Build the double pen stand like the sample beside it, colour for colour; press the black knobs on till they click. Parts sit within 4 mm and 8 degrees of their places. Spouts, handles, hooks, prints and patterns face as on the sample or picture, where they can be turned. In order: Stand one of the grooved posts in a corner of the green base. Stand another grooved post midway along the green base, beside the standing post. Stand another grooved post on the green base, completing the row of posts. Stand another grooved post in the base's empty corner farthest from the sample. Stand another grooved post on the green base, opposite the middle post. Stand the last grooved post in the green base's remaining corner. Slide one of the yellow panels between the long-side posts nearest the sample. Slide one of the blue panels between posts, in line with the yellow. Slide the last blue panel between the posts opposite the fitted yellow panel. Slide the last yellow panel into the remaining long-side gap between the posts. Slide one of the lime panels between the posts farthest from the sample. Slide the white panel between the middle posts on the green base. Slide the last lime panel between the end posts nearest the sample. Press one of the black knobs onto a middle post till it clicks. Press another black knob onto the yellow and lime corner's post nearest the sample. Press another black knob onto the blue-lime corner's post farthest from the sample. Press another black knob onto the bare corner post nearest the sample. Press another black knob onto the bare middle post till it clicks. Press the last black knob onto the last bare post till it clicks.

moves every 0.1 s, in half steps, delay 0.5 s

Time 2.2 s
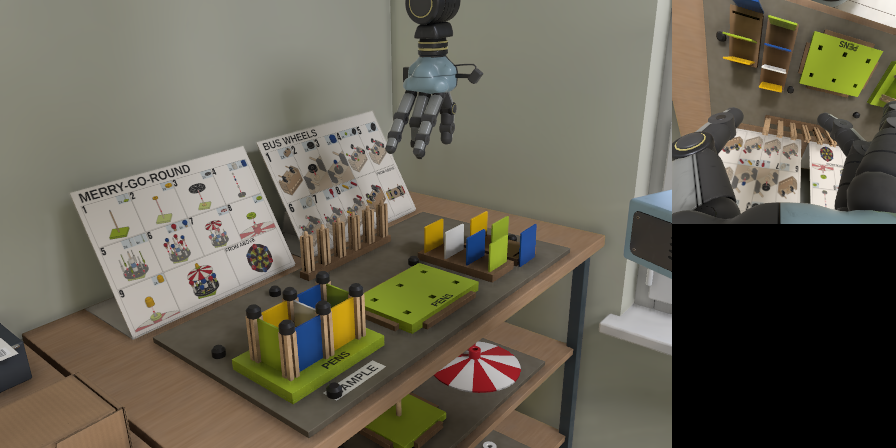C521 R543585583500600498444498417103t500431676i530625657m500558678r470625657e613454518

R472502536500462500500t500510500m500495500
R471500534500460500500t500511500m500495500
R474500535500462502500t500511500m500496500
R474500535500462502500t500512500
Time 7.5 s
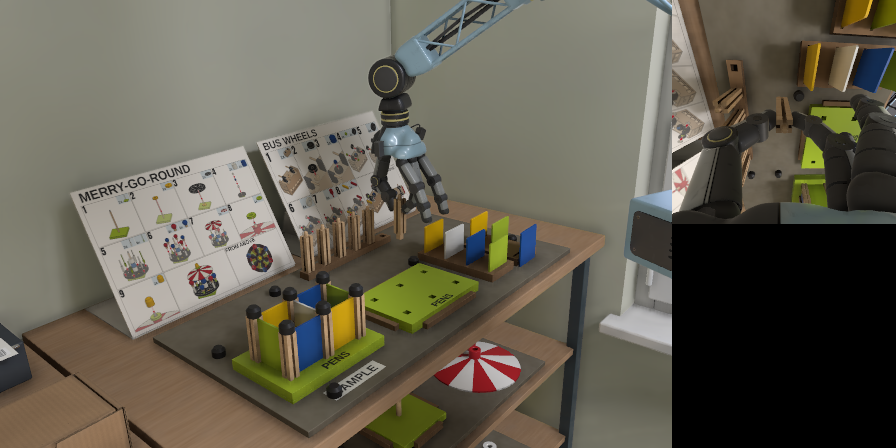C521 R526620588503600497571496430012t500480675i530595676m500516678r470595676e610492544

R513502462
R507510480
R502518493
R501520498
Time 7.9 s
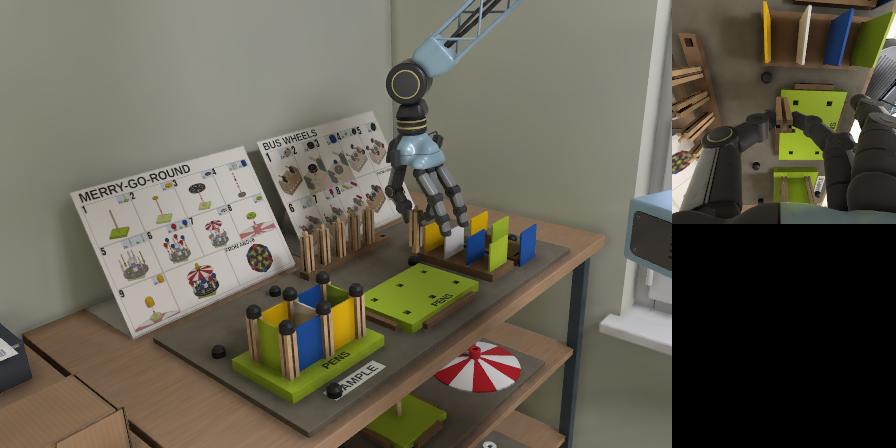C521 R533620568503600497571496430012t500480675i530595676m500516678r470595676e614479539

R500514500
R500506500
R500504500
hold
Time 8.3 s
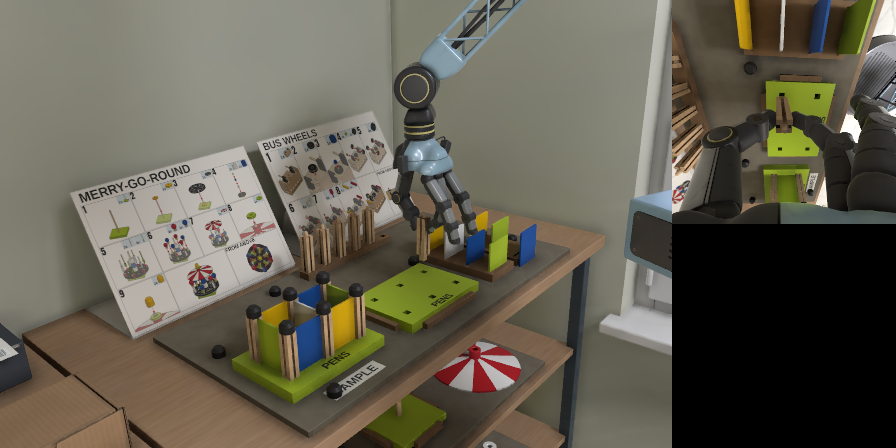C521 R535621561504600497571495430012t500480675i530595676m500516678r470595676e615475536

hold
hold
hold
hold
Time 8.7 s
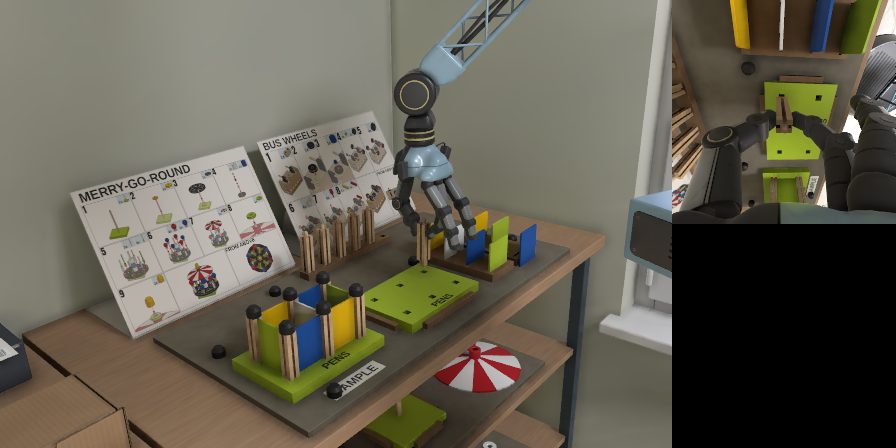C521 R535624561504600496571495430012t500480675i530595676m500516678r470595676e614477537

R500506500500498500500
R500512500
R500514500500498498500
R500512498
R497510497
R500510498
R500506500
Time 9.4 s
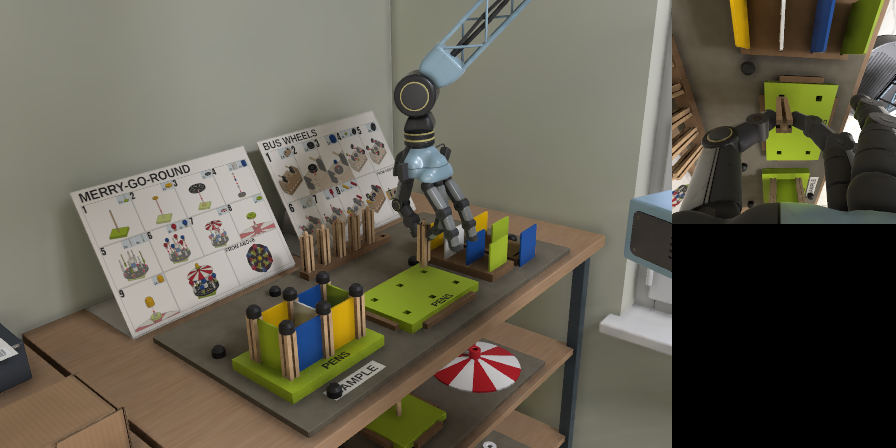C521 R535625561504600496572495431012t500480675i530595676m500516678r470595676e614477537

hold
hold
R500510500
R500518502
